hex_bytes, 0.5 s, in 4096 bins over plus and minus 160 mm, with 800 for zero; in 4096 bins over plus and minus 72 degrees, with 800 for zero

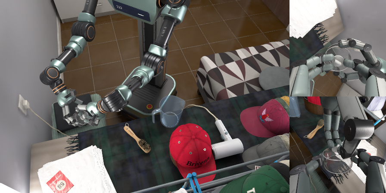R -319 937 532, 53 63 -57, -42 -38 -82, 60, tips 0 -38 145, 12 39 146, -12 39 147. L -307 926 529, -72 69 8, -65 -72 25, 20, tips 0 21 130, 12 -16 130, -12 -16 130. Camera 1828, -2 82 57, 100 2 0

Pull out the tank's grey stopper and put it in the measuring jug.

800800800800800800A4E8008008008008008008008008008017FC7C6800800800F7B8007F07EC8008157F880080B7F9
